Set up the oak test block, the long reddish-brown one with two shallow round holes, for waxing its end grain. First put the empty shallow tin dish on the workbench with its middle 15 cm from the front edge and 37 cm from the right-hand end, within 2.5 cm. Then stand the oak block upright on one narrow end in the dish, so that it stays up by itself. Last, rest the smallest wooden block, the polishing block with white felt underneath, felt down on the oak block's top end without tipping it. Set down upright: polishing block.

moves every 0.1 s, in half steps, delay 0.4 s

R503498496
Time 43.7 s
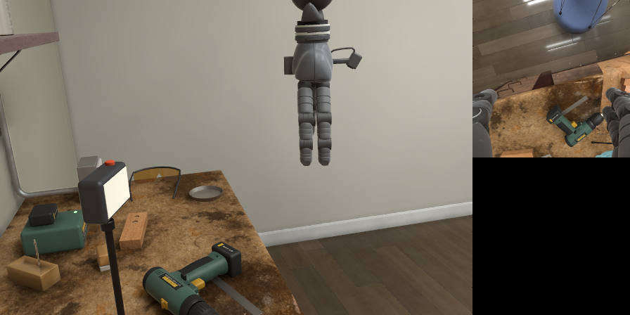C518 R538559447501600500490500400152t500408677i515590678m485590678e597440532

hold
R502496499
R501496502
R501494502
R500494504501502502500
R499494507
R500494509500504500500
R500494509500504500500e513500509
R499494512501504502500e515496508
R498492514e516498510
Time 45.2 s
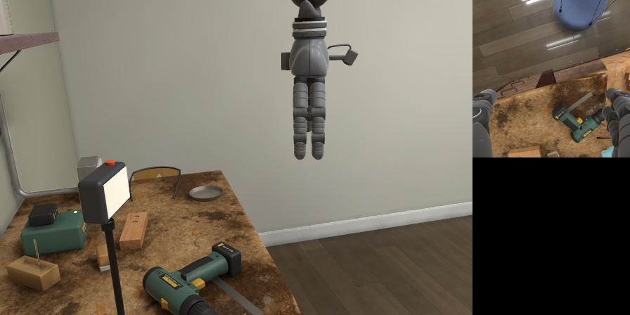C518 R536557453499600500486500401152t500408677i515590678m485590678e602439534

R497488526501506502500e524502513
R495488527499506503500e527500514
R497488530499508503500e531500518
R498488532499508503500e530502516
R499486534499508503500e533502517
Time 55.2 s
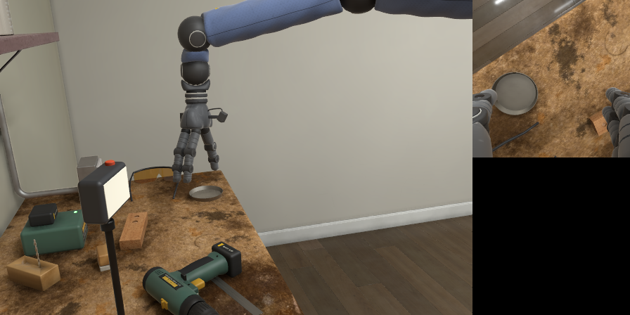C518 R475599533499599486459486410152t500408677i515590678m485590678e584485539

R502486523508504498500e484492486
R502486523508504498500e487490486
R503486519506502499500e488494488
R504488513504502500500
R503488512504502500500
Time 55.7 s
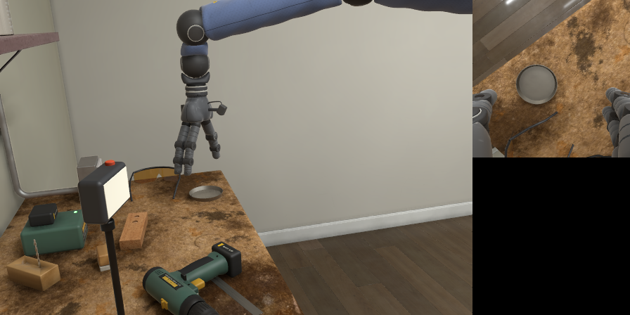C518 R476596542500600494456494411152t500408677i515590678m485590678e583482538

R503490510504502500500
R501492506
R502494504
R503494501502500499500
hold
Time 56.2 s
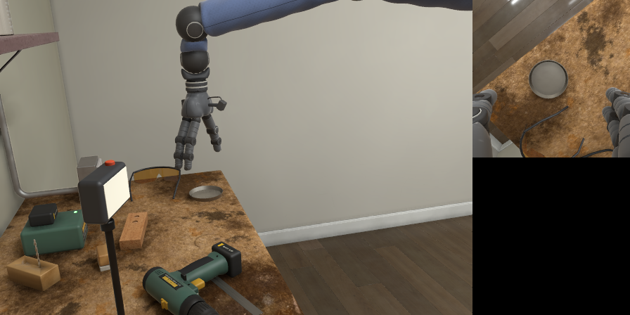C518 R476593547500600499454499411152t500408677i515590678m485590678e582479537

hold
hold
hold
hold
R505494496
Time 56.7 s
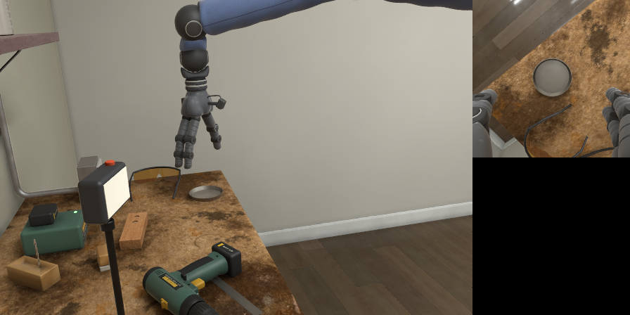C518 R476593549500600500453500412152t500408677i515590678m485590678e582479537

R505492493
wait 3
R503512496t500505500i500495500m500495500
R505526496t500512500i500488500m500488500
R506530495t500511500i500489500m500489500
R505530493t500510499i500490499m500490499e488518495
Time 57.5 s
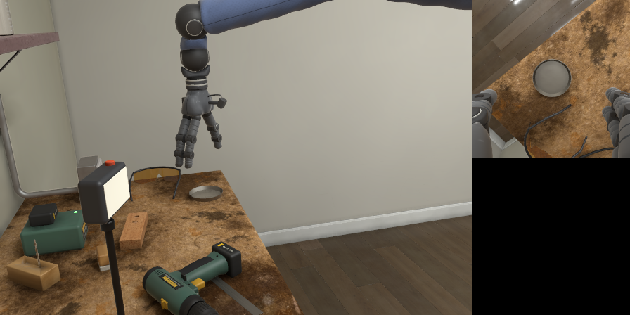C518 R476592548500600500453500412152t500408677i515590678m485590678e582479537

R505530493t500507499i500489499m500489499
R505528493t500506500i500490500m500490500
R505530496t500506500i500495500m500495500
R503530496t500501501i500497501m500497501
R503530496t500509502i500489501m500489501
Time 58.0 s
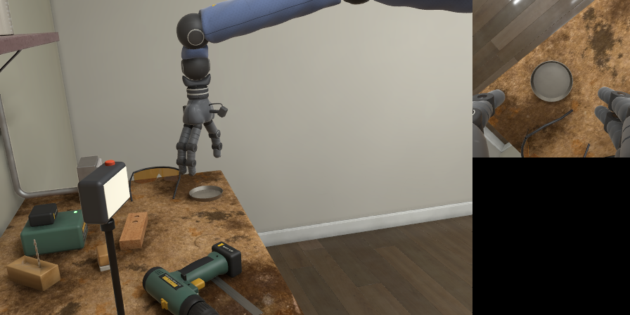C518 R477600547501600500453500412130t500422677i515575678m485575678e582482537

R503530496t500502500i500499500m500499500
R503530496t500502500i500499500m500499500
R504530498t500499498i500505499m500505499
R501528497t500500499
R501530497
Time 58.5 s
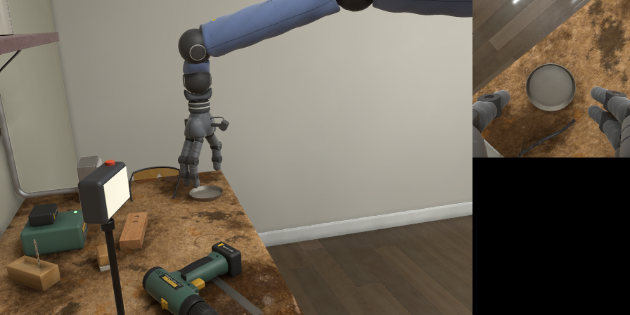C518 R477609547501600500453500412110t500431678i515563679m485563679e581487537

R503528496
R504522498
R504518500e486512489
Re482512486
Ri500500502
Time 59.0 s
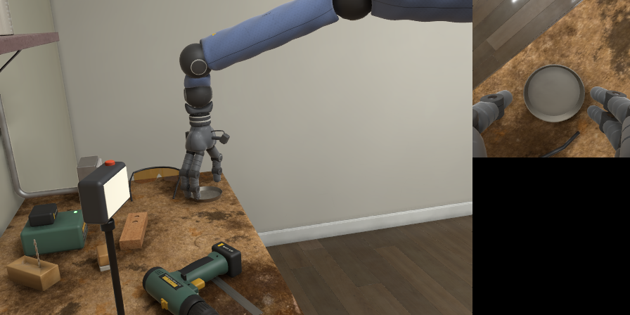C518 R477619547501600500453500411114t500431677i515567678m485567678e579492537

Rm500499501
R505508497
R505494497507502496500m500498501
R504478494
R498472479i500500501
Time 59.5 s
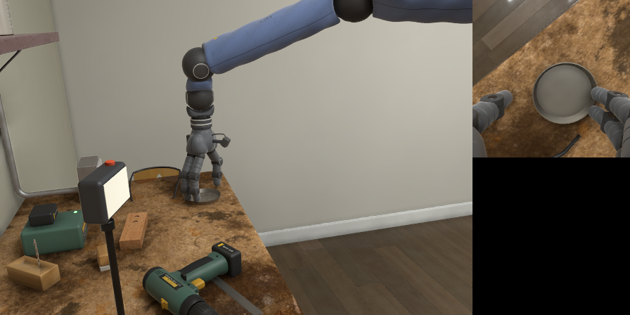C518 R477620547499600497454497411114t500431677i515567677m485568678e580493537

R495474467
R497496470i500500499
R499520480m500500499
R502530490
R501524497m500501500
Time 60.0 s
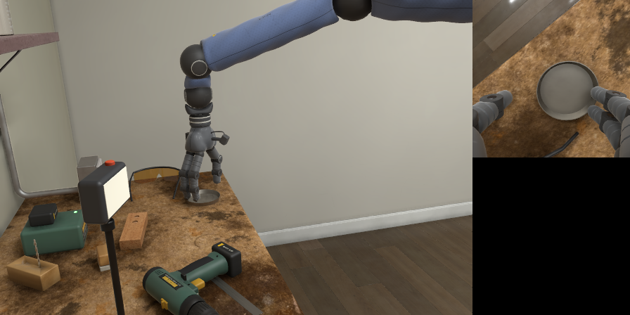C518 R476616544500600499453499412114t500431677i515568679m485567679e579490536

R502512499
hold
R503502496500500500500
hold
Rt500504500i500495500m500496500
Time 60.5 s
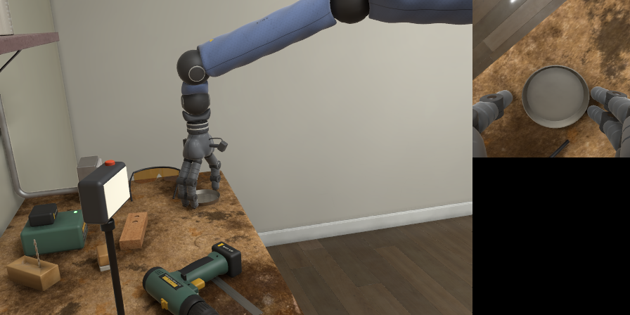C518 R476621541501600499453500412113t500431677i515567678m485567678e578493535

Rt500505500i500494500m500495500
Ri500494500
Rt500505500i500494500m500494500
Ri500494500m500494500
Rt500504501i500494501m500494501
Rt500505501i500493501m500493501
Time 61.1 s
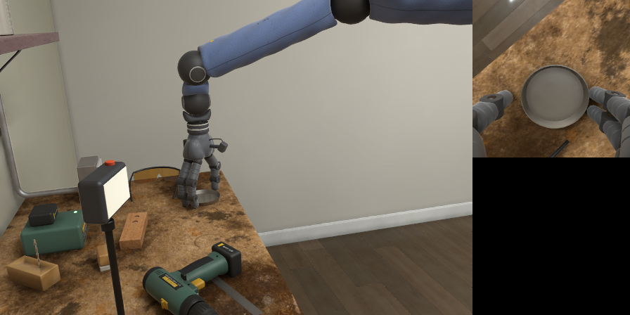C518 R475621541500600499453499412110t500433676i515563678m485566678e578493535

hold
Rt500505500
Rt500505500i500495500m500495500
Rt500505500i500495500m500495500
Rt500505500i500495500m500495500
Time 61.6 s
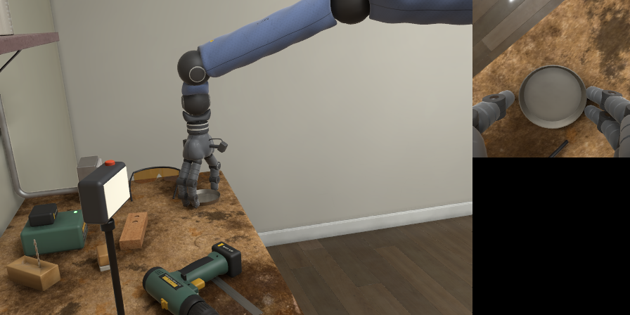C518 R475621541500600499453499412102t500435677i515559678m485561678e578493535

Rt500505500i500495500m500494500
Rt500505500i500495500
Rt500505500i500494500m500494500
Rt500500501i500499501m500494501
hold
Rm500494500
Rm500495500
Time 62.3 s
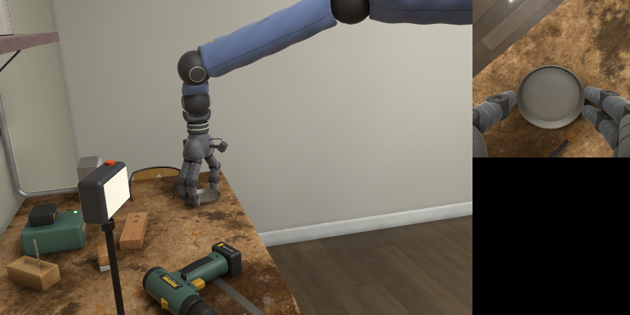C518 R475621541500600499453499412094t500439677i515556678m485556678e578494535

Rt500503500i500499500m500499500
Rt500508500i500495500m500497500
Rt500513500i500491500m500493500
Rt500514500i500489500m500491500
Rt500514500i500488500m500489500
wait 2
R502478495e491488491
R501454484500502500500
R496440460500512500500
R494446438500522500500
R493468423502530499500
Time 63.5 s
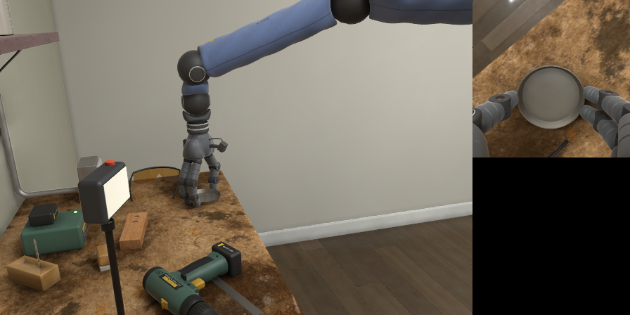C518 R476621541500600499453499412091t500441677i515555678m485554678e578492535

R490486416502534499500
R488500417500534500500
R490504420499534498500e473512477
R494510429499530498500
R493514436498522501500
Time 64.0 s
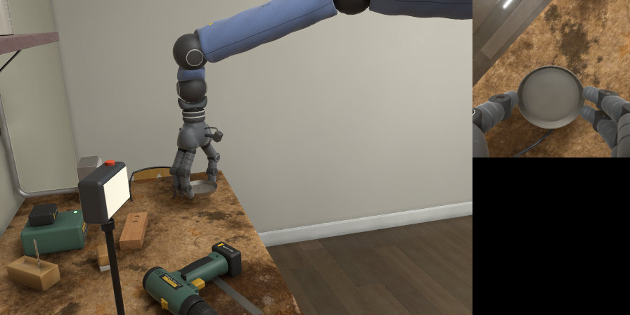C518 R474610527500600500438500422091t500441677i515554678m485554678e577488534

R497520448498516501500
R499520462500510500500
R499512480500506500500
hold
hold
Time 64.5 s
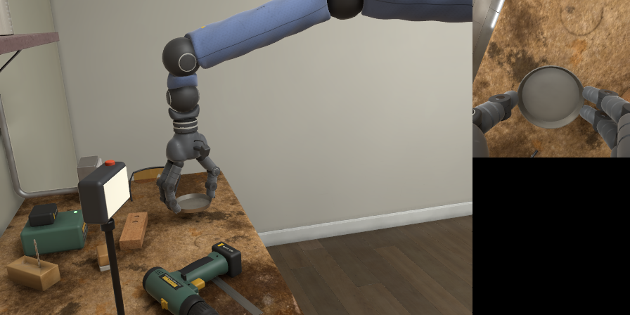C518 R471613508500600500419500441091t500441677i515554678m485554678e572492530

hold
R503506496
R501516497498500501500
R501518497
R501514497
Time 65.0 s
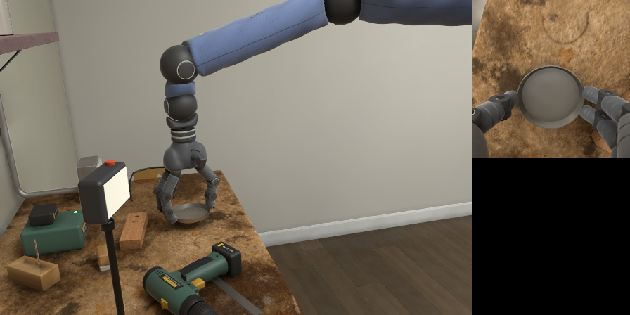C518 R470616505500600500417500445091t500441677i515554678m485554678e571493529

R501510497
R503508496
R503504496
hold
hold
